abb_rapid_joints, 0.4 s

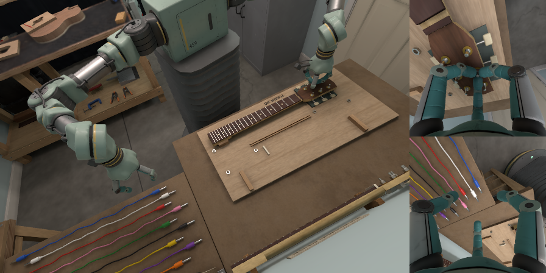R joints 90 77 -83 101 -129 120 52, 420 -484 164, 0 0 -100, -36 93 0, 80, tips 0 -48 147, 42 24 147, -42 24 147. L joints 98 59 -115 112 -120 85 -153, 446 332 52, 3 2 -100, -100 2 -3, 7, tips 0 11 132, 10 -6 132, -11 -6 133. Torso joints 398. Base. Camera 779 -344 739, -51 17 -84, 55 82 -16
T_ROB_R: MoveAbsJ [90.3,77.1,-82.9,100.7,-129.3,119.5,51.9], vmax, fine, tool0;
T_ROB_R: g_MoveTo 80.0;
T_ROB_R: Set_thumb [0.0,-47.8,146.5];
T_ROB_R: Set_index [41.6,23.9,146.7];
T_ROB_R: Set_middle [-41.8,24.0,146.8];
T_ROB_L: MoveAbsJ [97.7,59.4,-114.6,111.8,-120.1,85.1,-152.8], vmax, fine, tool0;
T_ROB_L: g_MoveTo 7.4;
T_ROB_L: Set_thumb [0.0,11.2,132.2];
T_ROB_L: Set_index [9.9,-5.9,132.2];
T_ROB_L: Set_middle [-10.8,-5.9,132.6];
Set_torso [398.3];
Set_base [0.0,0.0,0.0];

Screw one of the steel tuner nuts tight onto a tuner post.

T_ROB_R: g_MoveTo 79.8;
T_ROB_R: Set_thumb [0.0,-48.0,146.5];
T_ROB_R: Set_index [42.0,24.0,146.7];
T_ROB_R: Set_middle [-41.7,23.7,146.8];
T_ROB_L: MoveAbsJ [97.8,59.3,-114.4,111.8,-120.1,85.7,-151.5], vmax, fine, tool0;
T_ROB_L: g_MoveTo 6.3;
T_ROB_L: Set_thumb [0.0,12.3,132.2];
T_ROB_L: Set_index [10.9,-5.9,132.1];
T_ROB_L: Set_middle [-11.8,-5.9,132.6];
Set_base [0.0,0.1,0.0];
